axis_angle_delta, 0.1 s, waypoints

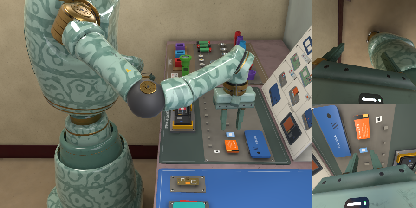R 532 -283 840, -1 0 -100, -100 -10 1, 36. L 169 309 570, -1 -1 -100, 1 -100 1, 110. Base. Camera 366 -1147 1433, -6 86 -51, 100 5 -4

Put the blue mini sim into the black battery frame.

right position: 0.0 0.0 -0.8; rotation: -0.15 -0.21 -0.97 1.9
left position: 0.0 0.0 0.0; rotation: -0.78 0.63 0.02 0.2
base: 0.0 0.0 0.0
